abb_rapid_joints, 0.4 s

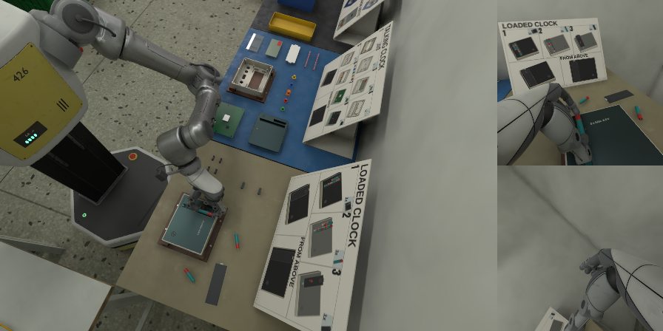R joints 160 32 130 144 -55 -80 -61, 484 -343 1196, 80 59 -14, 58 -81 -6, 104, tips 9 -10 133, 25 112 135, 7 113 135, -11 113 131. L joints 39 35 -36 118 -152 80 -99, 579 20 837, 12 -49 -86, -98 -19 -2, 25, tips 15 -22 122, 17 -78 123, 7 -49 68, -11 -46 61. Torso joints 635. Camera 733 -98 1585, -14 39 -91, 88 46 7
T_ROB_R: MoveAbsJ [160.0,31.6,129.6,144.1,-54.6,-79.7,-60.8], vmax, fine, tool0;
T_ROB_R: g_MoveTo 103.7;
T_ROB_R: Set_thumb [8.8,-9.9,133.1];
T_ROB_R: Set_index [24.9,112.2,134.9];
T_ROB_R: Set_middle [6.5,112.7,135.4];
T_ROB_R: Set_ring [-11.4,113.1,131.4];
T_ROB_L: MoveAbsJ [39.2,35.1,-36.1,117.9,-151.5,79.8,-98.5], vmax, fine, tool0;
T_ROB_L: g_MoveTo 25.3;
T_ROB_L: Set_thumb [14.9,-21.5,121.9];
T_ROB_L: Set_index [17.0,-77.6,123.2];
T_ROB_L: Set_middle [6.6,-48.5,67.9];
T_ROB_L: Set_ring [-10.7,-46.3,60.6];
Set_torso [634.8];

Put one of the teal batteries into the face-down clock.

T_ROB_L: MoveAbsJ [39.1,35.1,-36.6,117.3,-151.5,79.3,-99.1], vmax, fine, tool0;
T_ROB_L: g_MoveTo 10.4;
T_ROB_L: Set_thumb [14.9,-27.1,120.9];
T_ROB_L: Set_index [17.3,-72.3,122.1];
T_ROB_L: Set_middle [6.6,-48.6,67.8];
T_ROB_L: Set_ring [-10.6,-45.5,61.3];
